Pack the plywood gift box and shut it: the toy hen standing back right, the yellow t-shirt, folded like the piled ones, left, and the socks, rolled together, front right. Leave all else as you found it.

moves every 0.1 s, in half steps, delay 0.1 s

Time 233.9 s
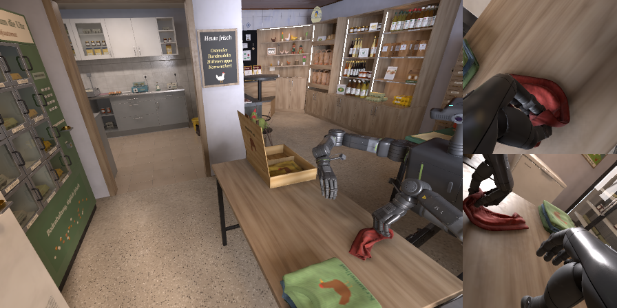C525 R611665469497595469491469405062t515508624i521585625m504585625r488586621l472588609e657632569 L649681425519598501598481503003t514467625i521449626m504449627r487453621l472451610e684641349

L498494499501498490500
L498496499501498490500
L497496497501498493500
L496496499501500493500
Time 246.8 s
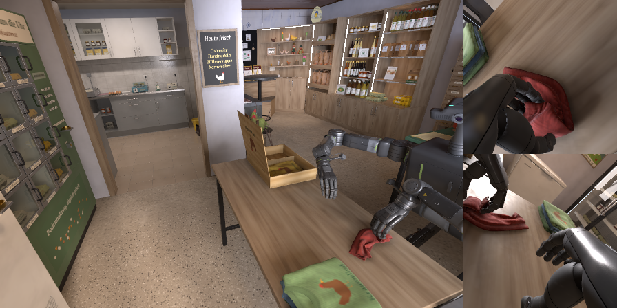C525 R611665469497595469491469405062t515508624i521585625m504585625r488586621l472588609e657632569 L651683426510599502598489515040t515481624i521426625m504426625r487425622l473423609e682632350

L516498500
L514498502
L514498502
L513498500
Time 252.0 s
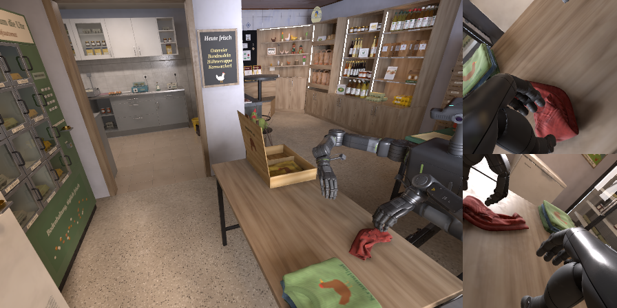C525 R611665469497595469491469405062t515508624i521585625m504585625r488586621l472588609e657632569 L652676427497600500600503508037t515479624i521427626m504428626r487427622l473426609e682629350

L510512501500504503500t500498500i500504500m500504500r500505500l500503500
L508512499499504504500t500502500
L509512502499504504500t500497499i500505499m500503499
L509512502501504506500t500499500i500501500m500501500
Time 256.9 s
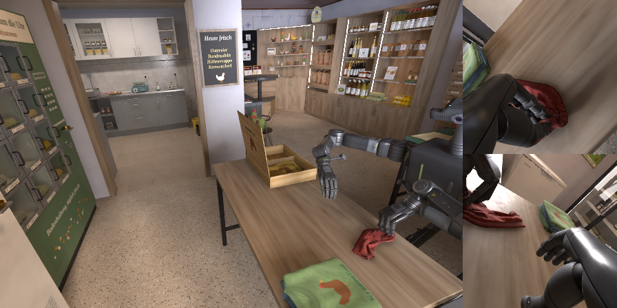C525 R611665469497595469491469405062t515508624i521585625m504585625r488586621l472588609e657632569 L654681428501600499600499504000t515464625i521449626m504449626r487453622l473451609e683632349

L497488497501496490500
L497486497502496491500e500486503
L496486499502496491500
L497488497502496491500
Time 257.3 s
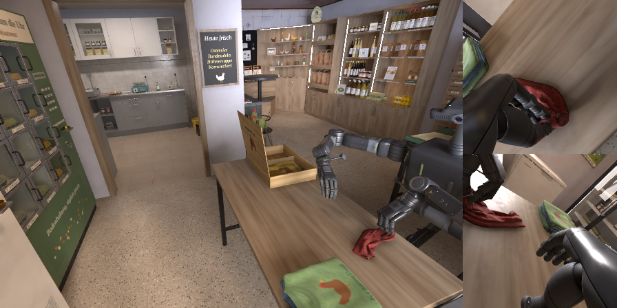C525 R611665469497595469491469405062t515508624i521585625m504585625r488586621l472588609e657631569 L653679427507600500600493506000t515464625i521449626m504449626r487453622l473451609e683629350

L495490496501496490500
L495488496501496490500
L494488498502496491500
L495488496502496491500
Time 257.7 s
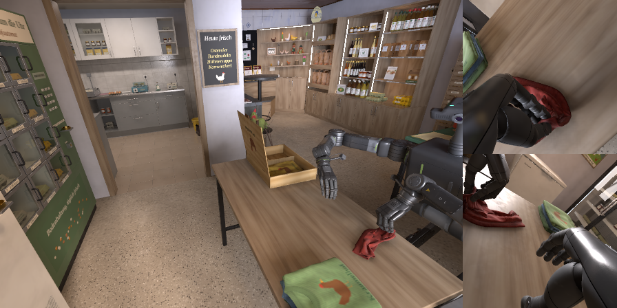C525 R611665469497595469491469405062t515508624i521585625m504585625r488586621l472588609e657632569 L652677427514599501599486509000t515464625i521449626m504449626r487453622l473451609e682628350

L494490495502494491500
L494490495499494492500
L493490496499496492500
L493490496501496490500
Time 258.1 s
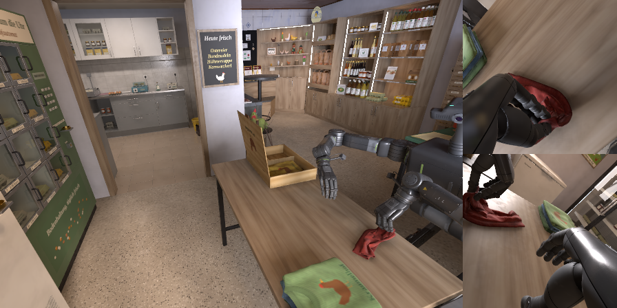C525 R611665469497595469491469405062t515508624i521585625m504585625r488586621l472588609e657632569 L651675426520598502597480513000t515464625i521449626m504449626r487453622l473451609e682627351

L494490495502496491500
L494490495502496491500
L494490495502496491500
L493492496502496491500
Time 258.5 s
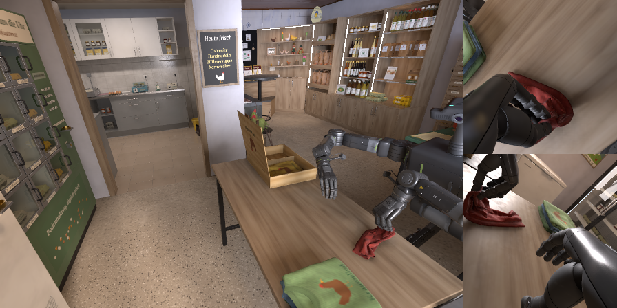C525 R611665469497595469491469405062t515508624i521585625m504585625r488586621l472588609e657632569 L650674426526596504595473515000t515464625i521449626m504449626r487453622l473451609e682627351

L495492496502496491500
L497494497499496494500
hold
L501498498500500500500
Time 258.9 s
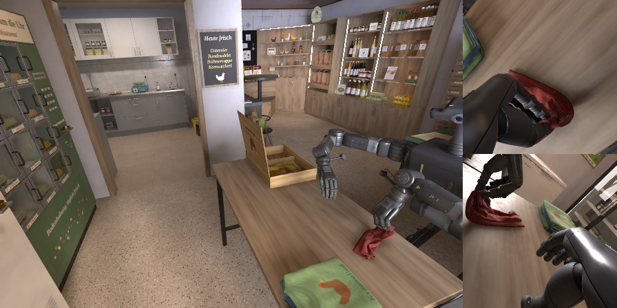C525 R611665469497595469491469405062t515508624i521585625m504585625r488586621l472588609e657632569 L648673425531595505593469517000t515464625i521449626m504449626r487453622l473451609e681626352

hold
hold
hold
hold
hold
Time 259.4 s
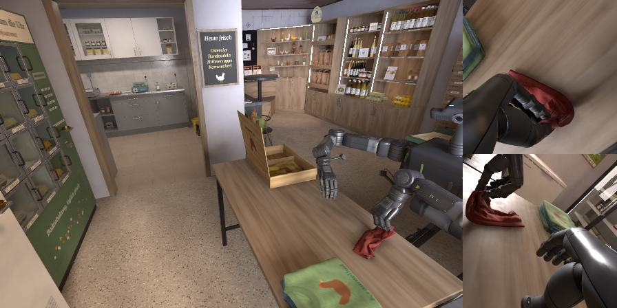C525 R611665469497595469491469405062t515508624i521585625m504585625r488586621l472588609e657632569 L648673425531595505593468517000t515464625i521449626m504449626r487453622l473451609e681627351

L500498497501498496500
L495496496501496493500
L493494496502496491500
L493492496502496491500
L494492495502496491500
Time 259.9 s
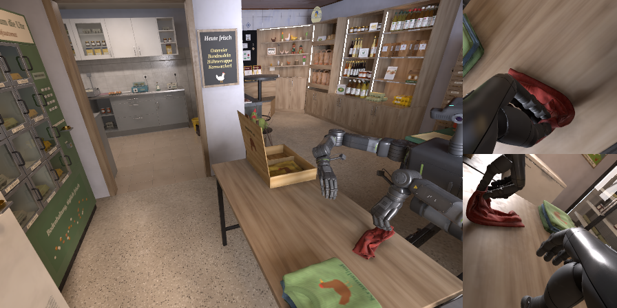C525 R611665469497595469491469405062t515508624i521585625m504585625r488586621l472588609e657632569 L647672425535593507591464519000t515464625i521449626m504449626r487453622l473451609e681627352

L494494495502494491500
L494494495502494491500
L494494495502496491500i499511496
L494494495502496491500
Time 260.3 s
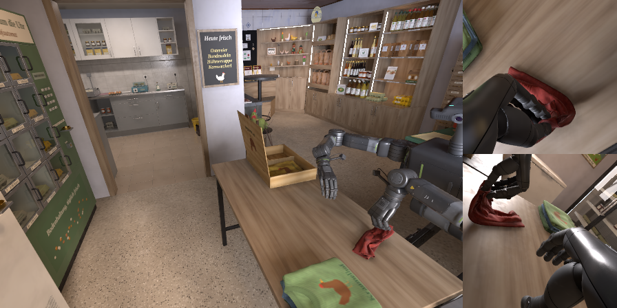C525 R611665469497595469491469405062t515508624i521585625m504585625r488586621l472588609e657632569 L646671424541591510588458521000t515464625i521449626m504449626r487453622l473451609e680627353

L494494495504496493500
L493494496504494493500
L493494496503494490500
L493496496502496491500
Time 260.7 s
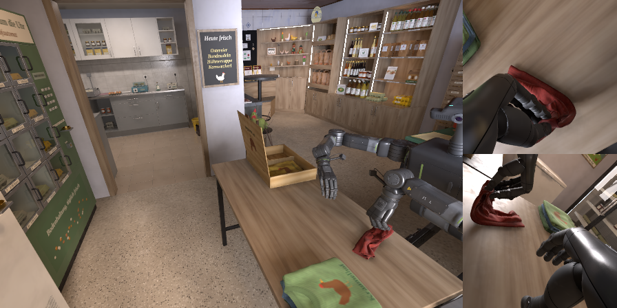C525 R611665469497595469491469405062t515508624i521585625m504585625r488586621l472588609e657632569 L644670424546588513585452523000t515464625i522449626m504449626r487453622l473451609e680627353

L494496495502496491500
L494496495502496491500
L492494494502496491500
L491496495504496493500
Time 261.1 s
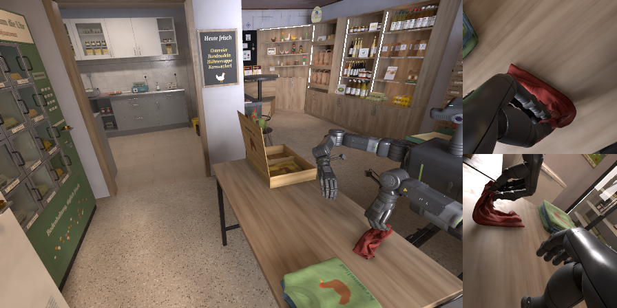C525 R611665469497595469491469405062t515508624i521585625m504585625r488586621l472588609e657632569 L643670423551584516581446525000t515464625i522449626m504449626r487453622l473451609e679627354

L491496495504494493500
L494496495503494490500
L494496495502496491500
L494496495502496491500
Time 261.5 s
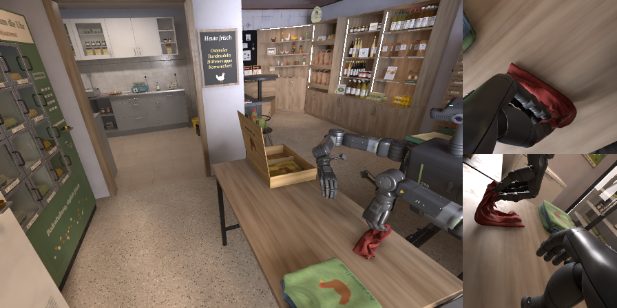C525 R611665469497595469491469405062t515508624i521585625m504585625r488586621l472588609e657631569 L641669422556581520576441527000t515464625i522449626m504449626r487453622l473451609e678628355

L494498495502496491500e495496506
L495498496502496494500
L495498496501496496500
hold
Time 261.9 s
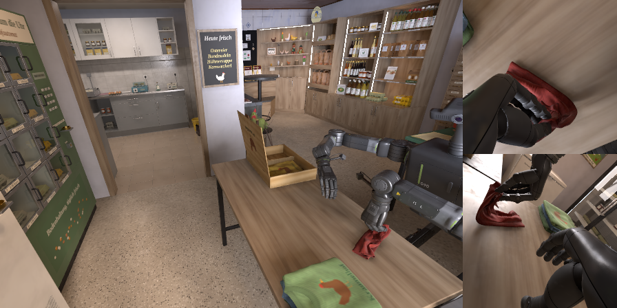C525 R611665469497595469491469405062t515508624i521585625m504585625r488586621l472588609e657632569 L639669422559577522572437528000t515464625i522449626m504449626r487453622l473451609e677627356

hold
hold
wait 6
L501498498501500498500
L500498497503498497500
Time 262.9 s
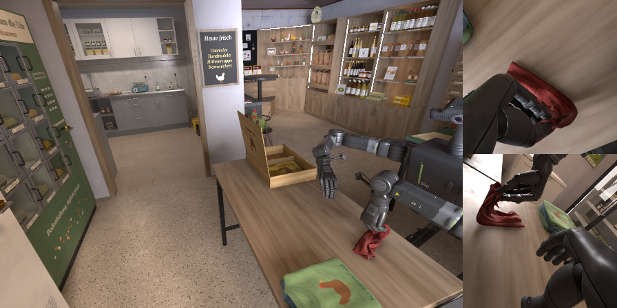C525 R611665469497595469491469405062t515508624i521585625m504585625r488586621l472588609e657632569 L639669422560577523572436528000t515464625i522449626m504449626r487453622l473451609e677627356

L498500496504496495500
L497500495504496493500
L495500496504496493500
L495500496504496493500
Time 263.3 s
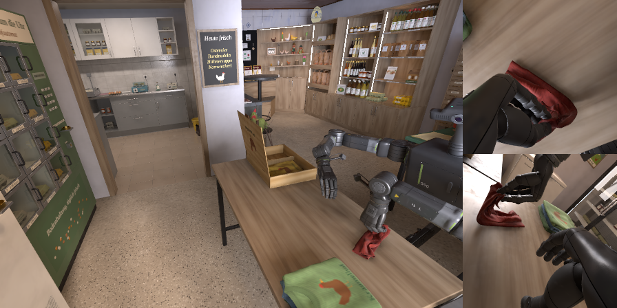C525 R611665469497595469491469405062t515508624i521585625m504585625r488586621l472588609e657632569 L638669421562574526568432528000t515464625i522449626m504449626r487453622l473451609e677628357

L495502493502496494500
L495504493502496494500
L495504493504496493500
L495504493505496494500
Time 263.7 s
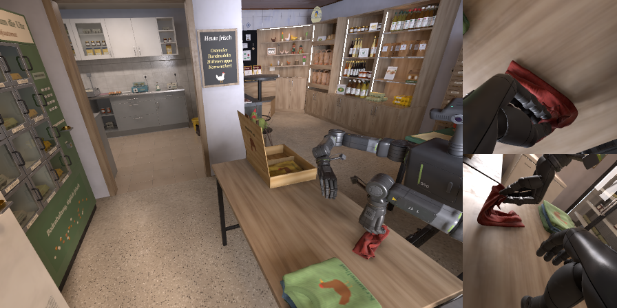C525 R611665469497595469491469405062t515508624i521585625m504585625r488586621l472588609e657632569 L637670421565570529564429529000t515464625i522449626m504449626r487453622l473451609e677630357

L495504493505494494500
L494504495502494494500
L492504494502494494500
L492504494504496495500
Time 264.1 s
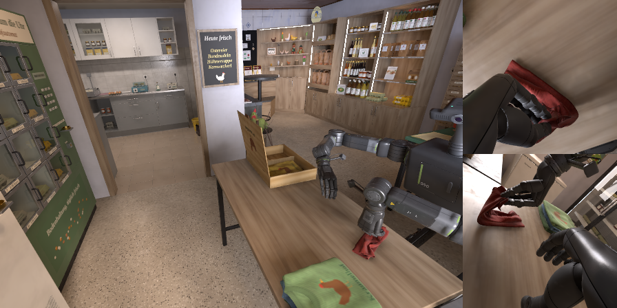C525 R611665469497595469491469405062t515508624i521585625m504585625r488586621l472588609e657632569 L635671420567567533560425529000t515464625i522449626m504449626r487453622l473451609e676631358

L492506491504494495500
L492508491502494494500
L492508491502494494500
L492510491502494494500i498511496
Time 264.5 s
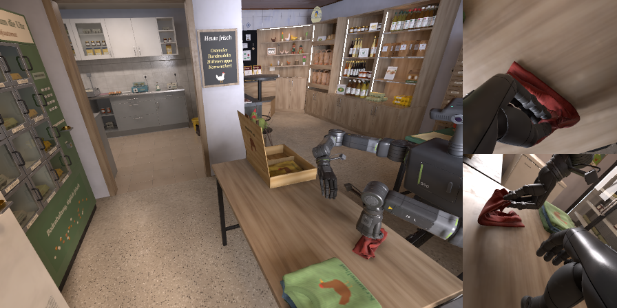C525 R611665469497595469491469405062t515508624i521585625m504585625r488586621l472588609e657632569 L633672418568563537556422530000t515464625i522449626m504449626r487453622l473451609e676632358

L491510489504494495500
L489512488503494497500
L489512488501492498500
L487514487500492500500
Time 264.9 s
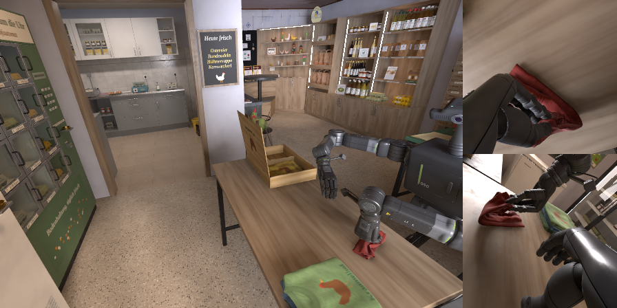C525 R611665469497595469491469405062t515508624i521585625m504585625r488586621l472588609e657632569 L631675417568560541552420531000t515464625i522449626m504449626r487453622l473451609e676634359

L487516487500492500500
L489516485500492500500
L490514487499492502500
L490512487497494503500
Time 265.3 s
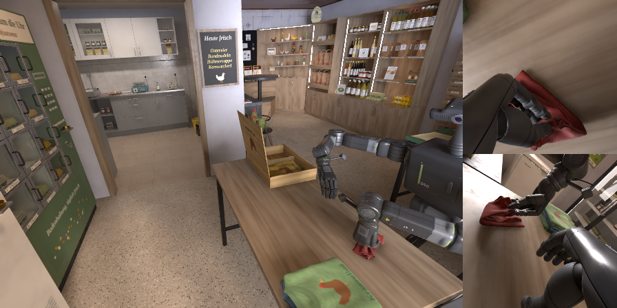C525 R611665469497595469491469405062t515508624i521585625m504585625r488586621l472588609e657632569 L628678414566560545550420533000t515464625i522449626m504449626r487453622l473451609e676636359

L489512488496494505500
L491510489498494506500
L494508492498496506500
L498506493497498503500
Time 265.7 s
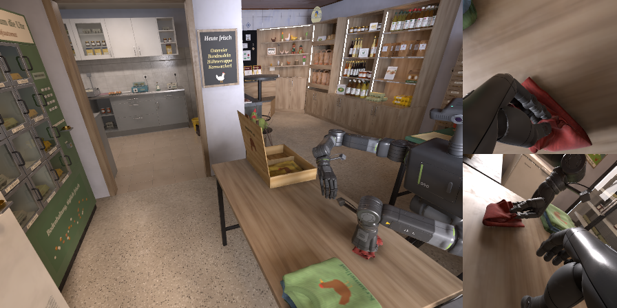C525 R611665469497595469491469405062t515508624i521585625m504585625r488586621l472588609e657632569 L625681412562563547551422537000t515464625i522449626m504449626r487453622l473451609e676636358

hold
L500500497
hold
hold
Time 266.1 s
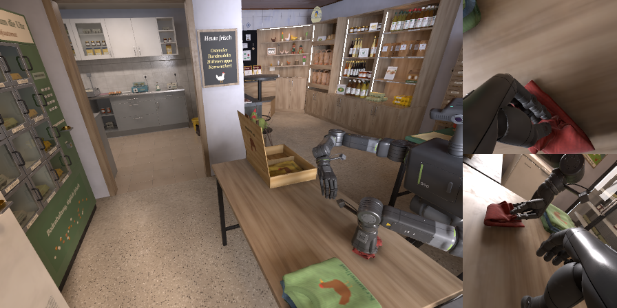C525 R611665469497595469491469405062t515508624i521585625m504585625r488586621l472588609e657632569 L625682412562564546551423538000t515464625i522449626m504449626r487453622l473451609e676636358

hold
hold
L503496500
hold
hold
L504498498
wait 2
L503498500
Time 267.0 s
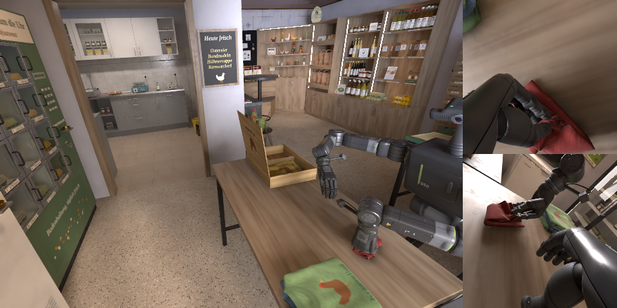C525 R611665469497595469491469405062t515508624i521585625m504585625r488586621l472588609e657632569 L625682412562564546551423538000t515464625i522449626m504449626r487453622l473451609e676636358

L504498501
L507498504
L513498506501502498500
L516498508501504498500
L518500510501506498500e504496498
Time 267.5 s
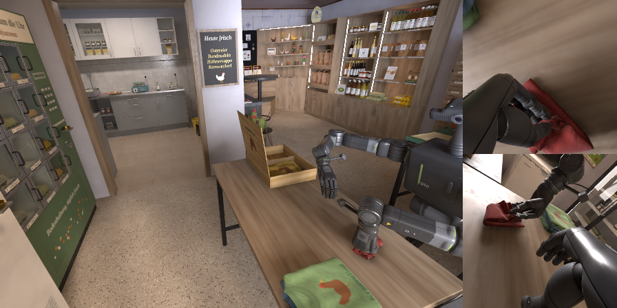C525 R611665469497595469491469405062t515508624i521585625m504585625r488586621l472588609e657632569 L626682413562563546551423538000t515464625i522449626m504449626r487453622l473451609e677637358

L518500510501506498500
L518498510
L519498511501504498500
L518498510501504498500
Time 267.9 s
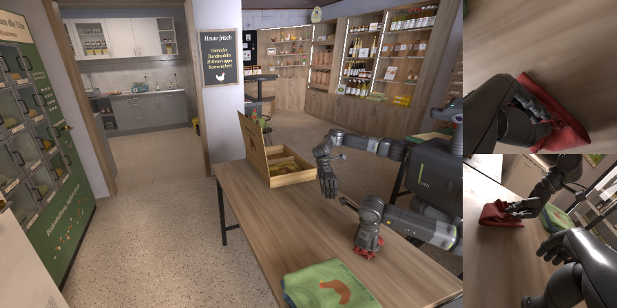C525 R611665469497595469491469405062t515508624i521585625m504585625r488586621l472588609e657631569 L630682415564562544551422535000t515464625i522449626m504449626r487453622l473451609e677636357

L513498506501504498500
L510498503
hold
hold
